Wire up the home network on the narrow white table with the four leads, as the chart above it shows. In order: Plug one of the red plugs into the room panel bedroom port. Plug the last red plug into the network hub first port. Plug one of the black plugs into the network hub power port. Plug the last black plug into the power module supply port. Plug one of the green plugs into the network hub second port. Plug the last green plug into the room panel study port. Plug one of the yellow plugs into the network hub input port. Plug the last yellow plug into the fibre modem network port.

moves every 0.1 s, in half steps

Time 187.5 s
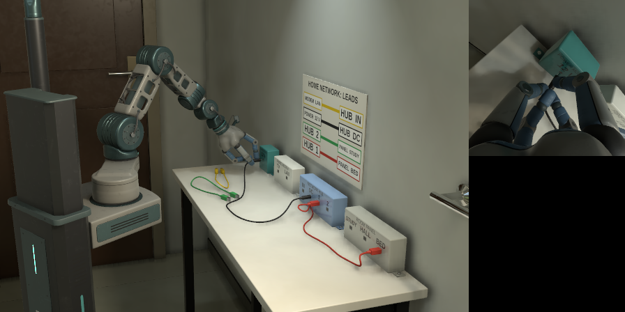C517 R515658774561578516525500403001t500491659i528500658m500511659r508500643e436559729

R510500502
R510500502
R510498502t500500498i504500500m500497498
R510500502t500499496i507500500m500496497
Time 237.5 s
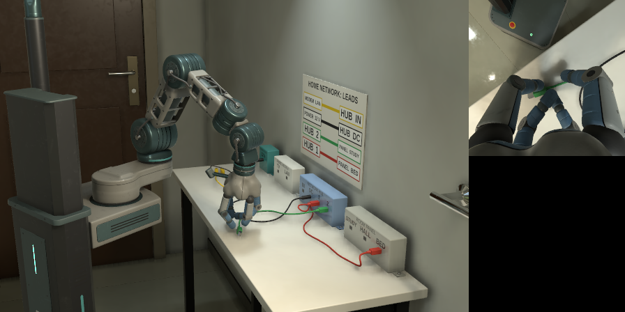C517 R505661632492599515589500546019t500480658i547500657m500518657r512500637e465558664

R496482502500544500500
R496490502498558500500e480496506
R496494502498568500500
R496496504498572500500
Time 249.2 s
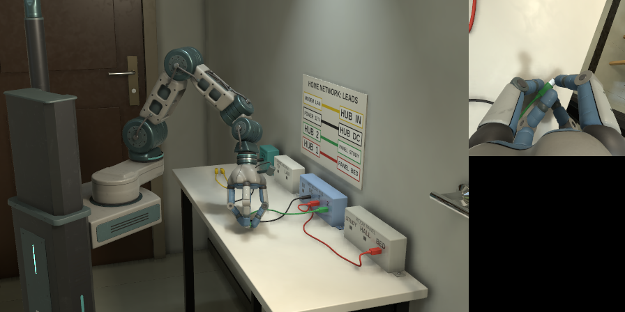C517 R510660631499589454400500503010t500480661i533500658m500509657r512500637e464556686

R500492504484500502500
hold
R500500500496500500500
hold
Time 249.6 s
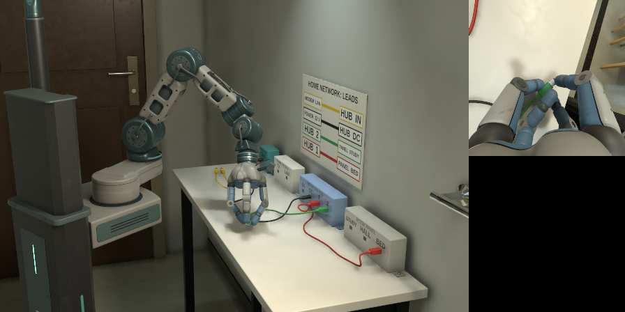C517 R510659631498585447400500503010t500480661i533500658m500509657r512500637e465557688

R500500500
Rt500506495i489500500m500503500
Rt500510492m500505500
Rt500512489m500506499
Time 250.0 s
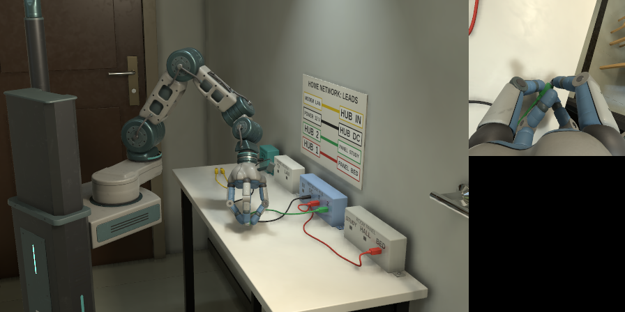C517 R510659631498585447400500503011t500483658i526500658m500514658r512500637e465557688

Rt500511490i490500499m500501498
Rt500508494i490500498m500493496
Rt500502502i490500497m500485494
Rt500496508i494500497m500483493
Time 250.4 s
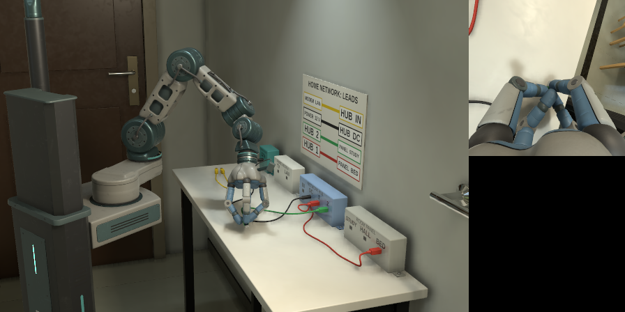C517 R510659631498585447400500503010t500490652i519500658m500519658r511500637e465557688

Rt500494506i504500500
Rt500493506i504500500
hold
Rt500501500
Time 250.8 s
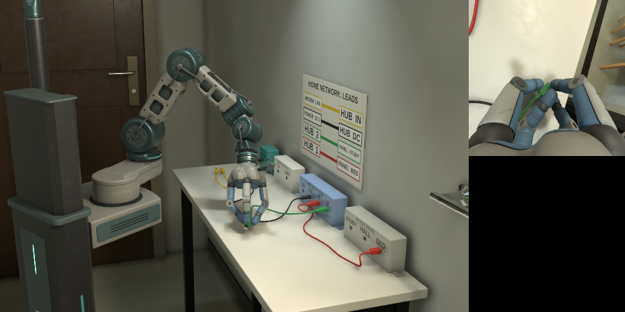C517 R510659631498585447400500503011t500478662i522500657m500508654r512500637e465557688

Rt500509495
Rt500515490
Rt500517487
hold
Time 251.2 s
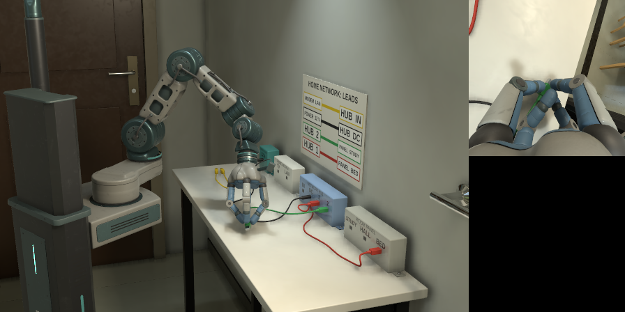C517 R510659631498585447400500503000t500488654i522500657m500507654r512500637e465557688

Rt500496503
hold
hold
Rt500494502i512500500m500511505
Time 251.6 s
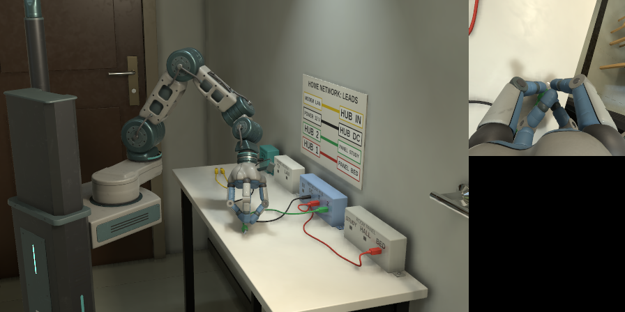C517 R510659631498585447400500503001t500485656i522500657m500505653r512500637e465557688

Rm500511505
Ri512500499
Ri514500500
Ri515500500
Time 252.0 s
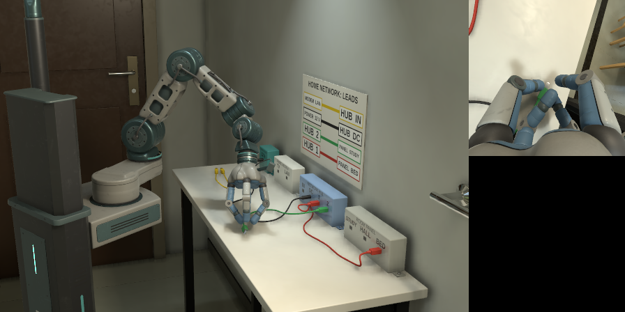C517 R510659631498585447400500503015t500480658i536500657m500515657r512500637e465557688

hold
hold
hold
hold
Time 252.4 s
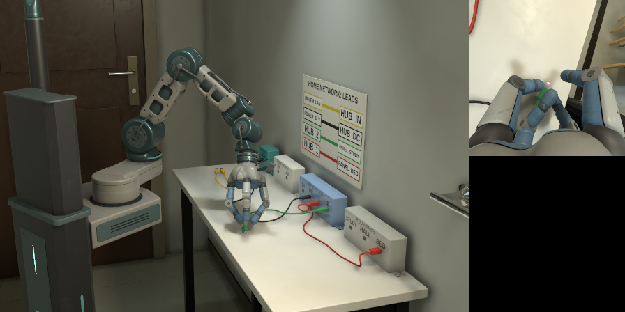C517 R510659631498585447400500503016t500480658i547500657m500515658r512500637e465557688

R498500502506498500500
R496498506514496500500
R492496508522494500500
R490496512528490500500
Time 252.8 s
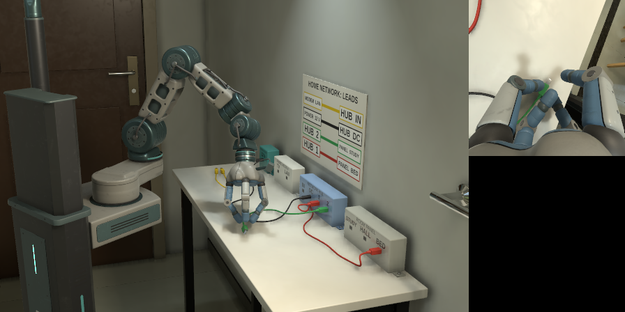C517 R509659633500590457400500499016t500480658i547500657m500515658r512500637e462555686

R490496514530490500500
R490496514532490500500
R490496512532490502500
R490496512530490502500
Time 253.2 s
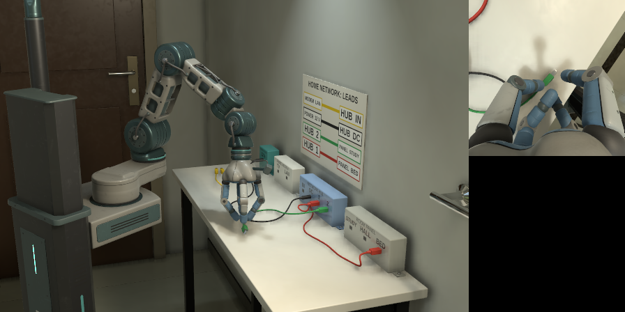C517 R507658637501598479400500491016t500480658i547500657m500515658r512500637e457552682

R492496510524490502500
R494498506518494502500
R498500504510498500500
hold
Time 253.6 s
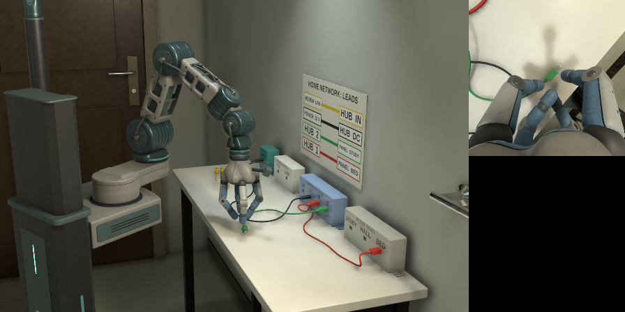C517 R506658638501599490401500488016t500480658i547500657m500515658r512500637e457551679

hold
hold
R508506484498500500500
R516514472494500500500
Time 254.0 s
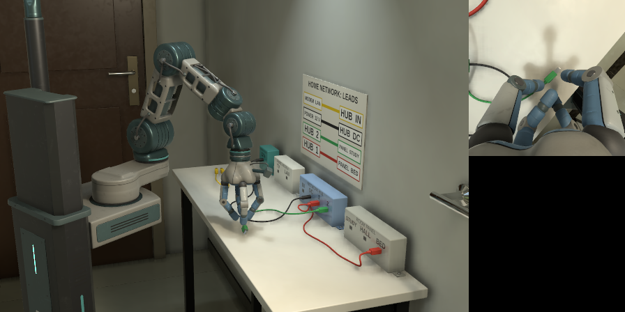C517 R507659636502599488401500488016t500480658i547500657m500515658r512500637e458552678

R514522476
R508526490496500500500
R502522498
R502516500
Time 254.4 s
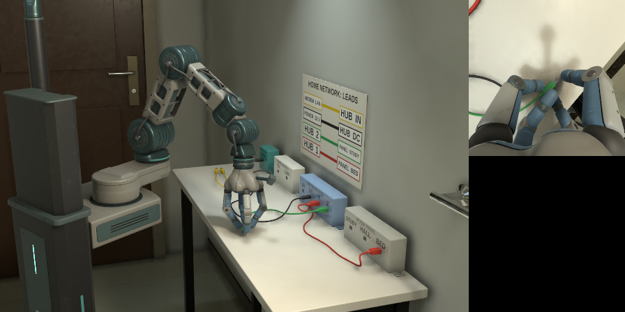C517 R509664634501599486401500488016t500480658i547500657m500515658r512500637e462554676

R506510500
R510502500
R510498502
R510496502
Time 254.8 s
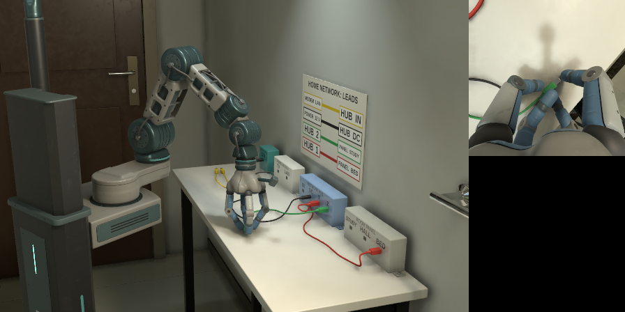C517 R510664634501599486401500488016t500480658i547500657m500516658r512500637e463555675

R512494502
R512494502
R510496502
R510496500
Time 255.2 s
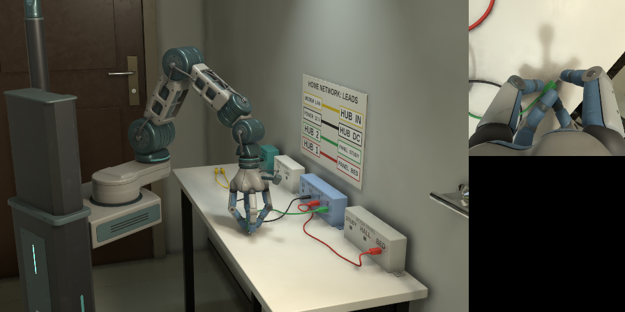C517 R513663635501599486401500488016t500480658i547500657m500516658r512500637e464555676

R512496500
R512498502
R510498502
R508498500
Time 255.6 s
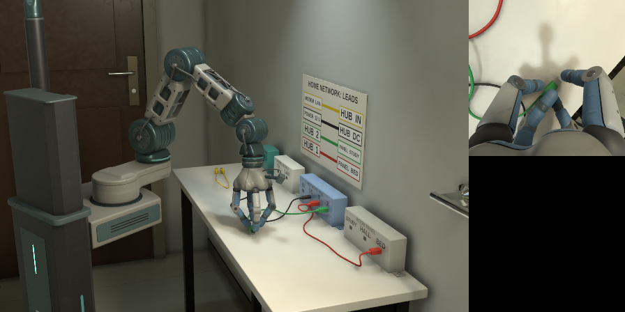C517 R515663635501599486401500488016t500480658i547500657m500516658r512500637e466555675

R504498500
hold
hold
hold
Ri489500500
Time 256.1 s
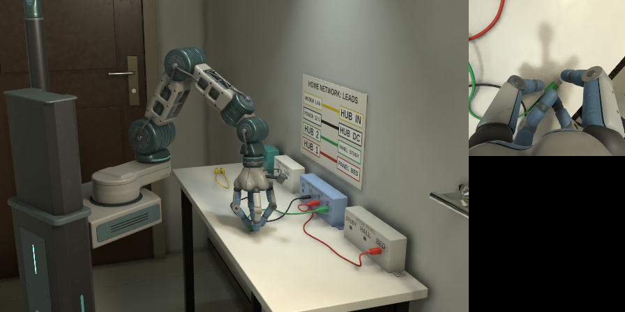C517 R515662635501599486401500488016t500480658i547500657m500516658r512500637e466555675

Ri485500501
Ri485500500
hold
hold
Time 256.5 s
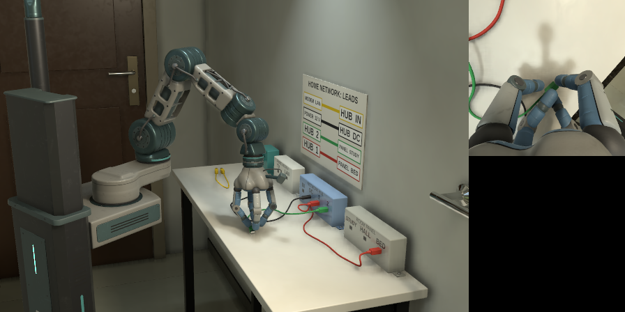C517 R515662635501599486401500488016t500480658i533500658m500516658r512500637e466555675

Ri498500500
hold
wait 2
R500500498504512500500
R500500498510524500500
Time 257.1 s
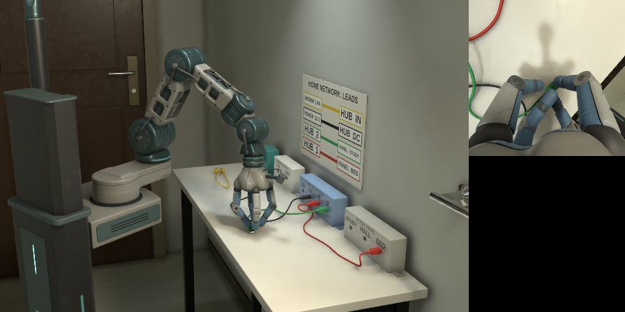C517 R515662635501599487400500491016t500480658i531500658m500516658r512500637e466555675

R500500496520522500500
R500500494526512500500
R498500494524498500500
R494500496518486500500
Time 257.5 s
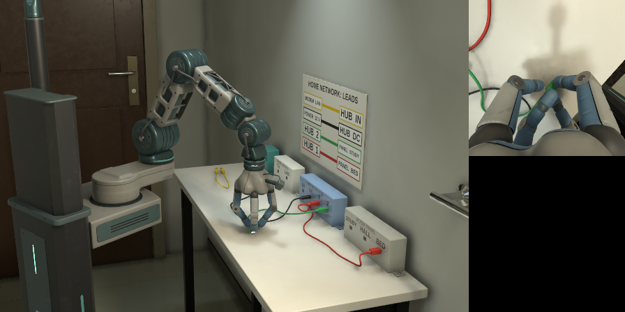C517 R515662634500600503400500500016t500480658i531500658m500516658r512500637e468556668

R492502498510476500500
R492504500502472500500
R496508502488482498500
R498512502478494496500i499500499
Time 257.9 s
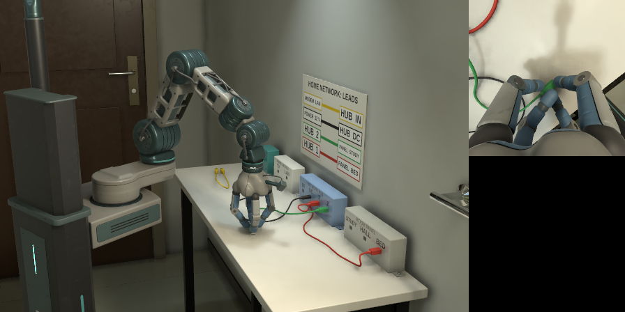C517 R514663634500600503401500484016t500480658i530500657m500516658r512500637e468556668

R498514504474500496500
R498514502476500498500i501500500
R500510502486500500500i502500502
R500506502i503500502
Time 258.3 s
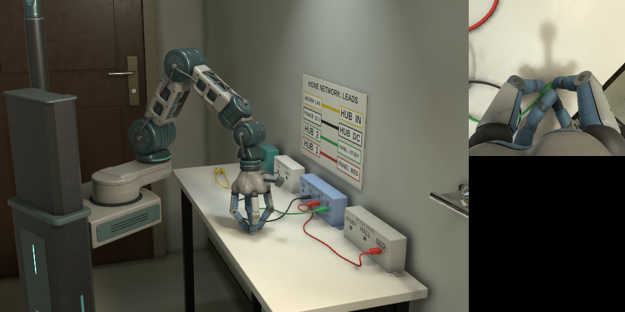C517 R514665634502599487401500483016t500480658i530500656m500516658r512500637e466555674

R500504500500500500500i502500502
Ri501500502
R498502502
Rt500506500i501500501m500496500
